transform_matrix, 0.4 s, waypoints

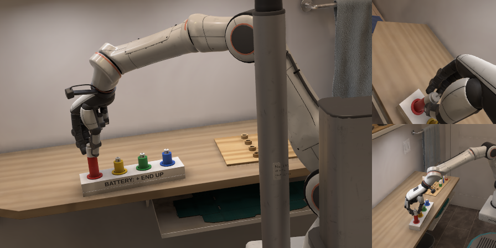R 493 569 127, 0 0 -100, 82 57 0, 18, tips 21 48 176, 34 87 178, 8 87 177, -14 61 80, -31 60 72. Camera -913 320 639, 95 -2 -31, -4 -100 -8
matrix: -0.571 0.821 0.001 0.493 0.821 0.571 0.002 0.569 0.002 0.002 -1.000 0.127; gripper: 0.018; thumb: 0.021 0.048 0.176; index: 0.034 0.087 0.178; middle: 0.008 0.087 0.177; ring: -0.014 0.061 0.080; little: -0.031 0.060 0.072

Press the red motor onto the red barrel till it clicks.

matrix: -0.570 0.821 -0.005 0.493 0.821 0.570 -0.002 0.569 0.001 -0.005 -1.000 0.125; gripper: 0.024; thumb: 0.021 0.045 0.176; index: 0.034 0.090 0.178; middle: 0.008 0.089 0.177; ring: -0.015 0.061 0.080
